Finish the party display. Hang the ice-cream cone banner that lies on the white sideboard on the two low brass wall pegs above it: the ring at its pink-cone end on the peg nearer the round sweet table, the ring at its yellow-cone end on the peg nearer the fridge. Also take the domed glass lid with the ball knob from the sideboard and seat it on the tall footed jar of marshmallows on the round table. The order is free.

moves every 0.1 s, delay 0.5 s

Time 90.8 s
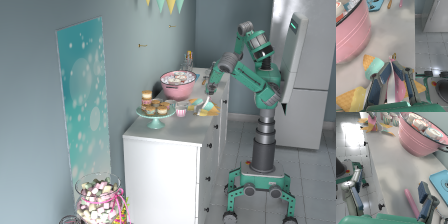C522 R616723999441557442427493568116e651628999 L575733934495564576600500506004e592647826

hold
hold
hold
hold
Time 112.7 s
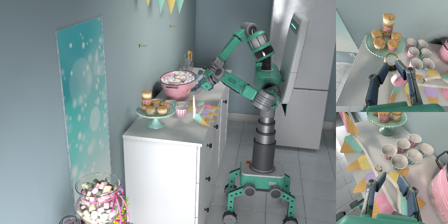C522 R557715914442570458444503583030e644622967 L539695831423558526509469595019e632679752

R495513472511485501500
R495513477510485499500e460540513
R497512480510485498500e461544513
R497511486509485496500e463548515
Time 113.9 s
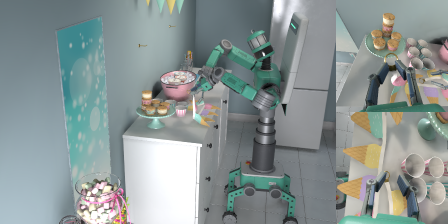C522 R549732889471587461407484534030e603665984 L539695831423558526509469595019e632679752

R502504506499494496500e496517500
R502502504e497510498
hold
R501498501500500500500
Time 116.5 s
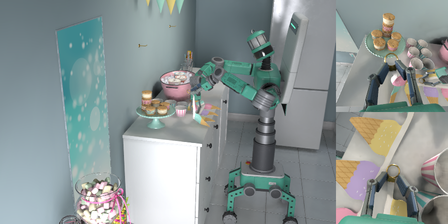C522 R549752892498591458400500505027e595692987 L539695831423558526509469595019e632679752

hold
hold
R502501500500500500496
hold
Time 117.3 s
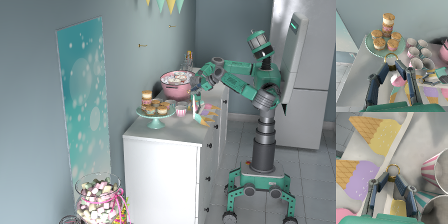C522 R549752892498591458400500505018e595692987 L539695831423558526509469595019e632679752

R502499501 L501496502500499501500
R502496501 L501495502501499501500
R502490501 L502492504501499502500
R502482501 L502489505502499502500
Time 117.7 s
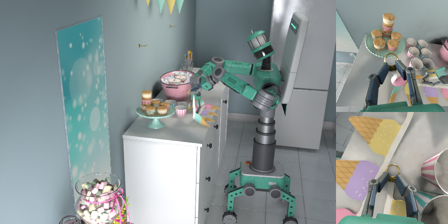C522 R549752892498591458400500505018e595692987 L539695831423558526509469595019e632679752

R504473502499501500500 L502485507502498503500
R505466505498502500500 L502484507503497503500
R506459509495504500500 L503483508503497503500
R509452513492507499500 L502483508503497503500
R511447518488510499500 L502483509503498504500
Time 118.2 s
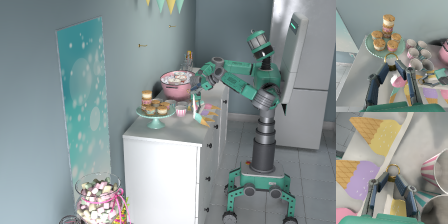C522 R549750892498591458400500505018e596690987 L539693832421556526508468594019e632678752

R513445523486512499500 L502482509503498504500
R514445529484513499500 L503482509503497503500
R515445534483514499500 L502482508503497503500
R515449540483514499500 L502482509503497504500
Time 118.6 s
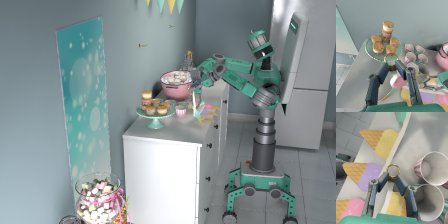C522 R551736894496589454400500509018e598683994 L540687834418552525506464593019e632675754

R515453545483513500500 L502482510503497504500e493495505
R515457550483513500500 L502481512503497504500e490495507
R514460555484513499500 L502480515504496504500e490491509
R514462558485513499500 L502478517504496505500
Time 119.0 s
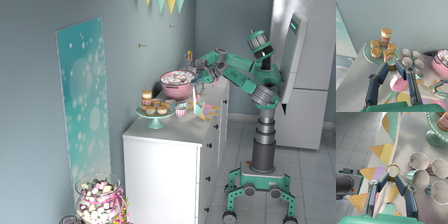C522 R555715904487578438404505526018e606677999 L540681838415547524504460592019e631671755

R514463559485512499500 L502477519504496505500
R514463559485512499500 L502477519505496506500
R513464560484513499500 L502477520505496506500
R513464560485513500500 L502477519505495505500
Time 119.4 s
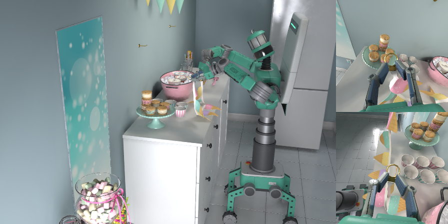C522 R561696923474561425410514542018e622677999 L540674842412541523502456590019e628668758

R514464560485513500500 L502477519505495505500
R514465561486513500500 L503477520504496505500
R513467562487514500500 L502477519504496506500
R511469564488516501500 L501478518504496505500
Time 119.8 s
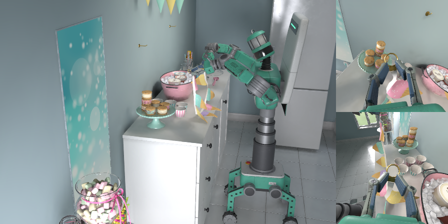C522 R566681947461545420420526554018e643682999 L540665849408533520501451587019e625661764

R510472565489517502500 L500480517504496505500
R509475566491518502500 L499482517504497504500
R508476567493519502500 L497484516504497504500
R508478568494521502500 L496486515503498504500
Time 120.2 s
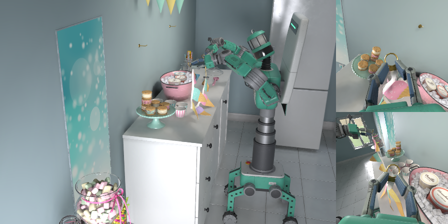C522 R571667972446528421431538561018e663687999 L541656857405526516499445584019e622652771

R507479569494522503500 L495487514503498504500
R508479569494521503500 L495487513502498504500
R508479569495521503500 L495487513502498504500
R508479569495522503500 L495488514503498504500
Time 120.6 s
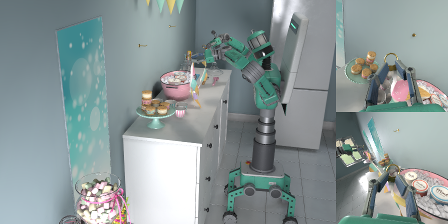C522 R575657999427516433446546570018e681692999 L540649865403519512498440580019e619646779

R507479569495522503500 L494487514503497504500
R506480568494522503500 L494488513502497503500
R503481566494521503500 L494488513502498503500
R497483560495521502500 L491489514503498504500
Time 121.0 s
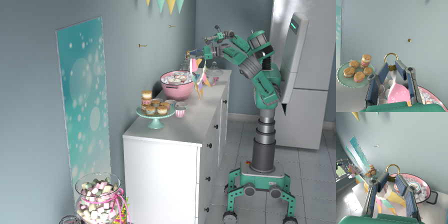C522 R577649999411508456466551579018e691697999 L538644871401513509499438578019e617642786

R489486553495520502500 L486491516503498504500
R477491544496519502500 L477494518502498503500
R467496537496518503500 L468498519502498503500
R456500528496518502500 L458501521502498503500
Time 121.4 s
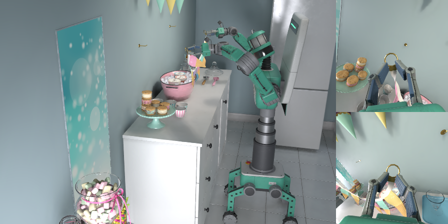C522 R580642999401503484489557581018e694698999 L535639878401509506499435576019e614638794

R450502522496517502500e460485497 L451504523502499503500
R446503517497516502500e454486495 L448505524502499503500
R448505516497515502500e452489493 L448506523502499503500
R455503513497513502500e457488491 L455505521501499503500
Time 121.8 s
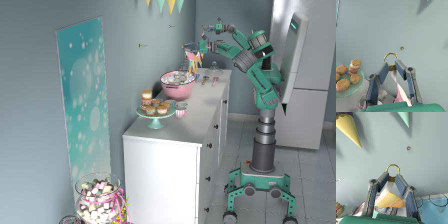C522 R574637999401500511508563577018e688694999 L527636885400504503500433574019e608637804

R464503510498510502500 L463504516501499503500
R474500505499507502500 L475501511
R483500502499505501500 L485500506
R492498499 L494499502501500501500
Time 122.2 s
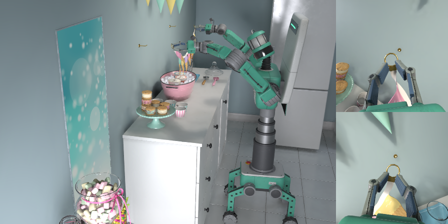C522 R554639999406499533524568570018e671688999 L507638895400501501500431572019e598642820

hold
R501498497
hold
hold
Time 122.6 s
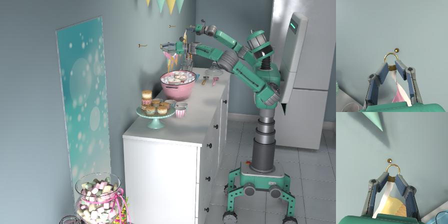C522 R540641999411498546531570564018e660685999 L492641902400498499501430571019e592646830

hold
R501498497 L501498497
R501497496 L502498496
hold
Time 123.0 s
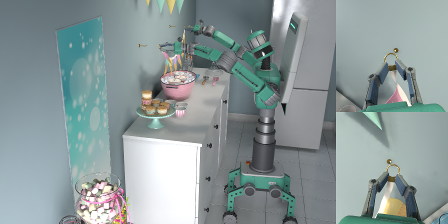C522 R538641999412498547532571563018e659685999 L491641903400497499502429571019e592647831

R501497497
hold
hold
hold
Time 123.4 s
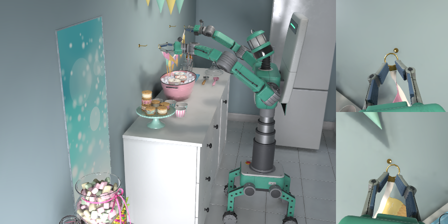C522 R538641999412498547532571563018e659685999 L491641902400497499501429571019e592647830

L501499498
hold
hold
hold
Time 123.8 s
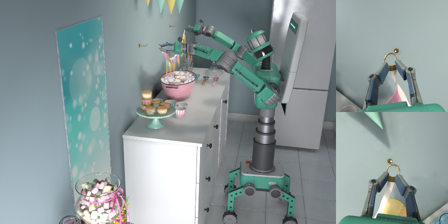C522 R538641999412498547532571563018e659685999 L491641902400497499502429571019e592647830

hold
hold
hold
hold
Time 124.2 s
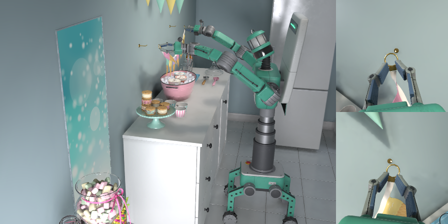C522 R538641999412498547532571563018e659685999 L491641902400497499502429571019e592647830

hold
hold
hold
hold
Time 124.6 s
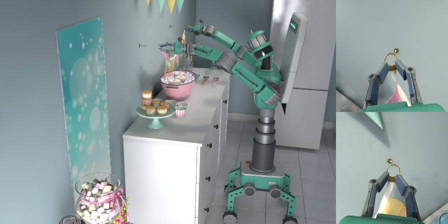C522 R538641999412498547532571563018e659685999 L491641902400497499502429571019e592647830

hold
hold
hold
hold
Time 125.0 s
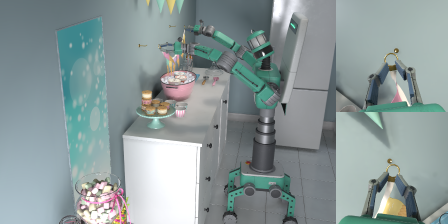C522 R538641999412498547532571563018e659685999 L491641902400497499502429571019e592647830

R493495503 L492496499
R485493508 L482493501
R474491513 L470492503
R469492516501501500500 L464492504
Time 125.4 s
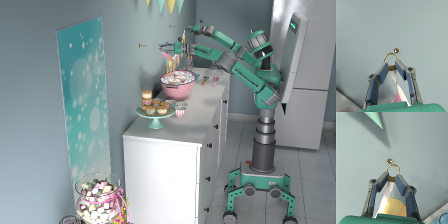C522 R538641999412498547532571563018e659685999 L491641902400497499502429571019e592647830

R470495514 L466495504500500500500
R474500509 L472501504
R479503506 L479504504
R481505504 L482505504
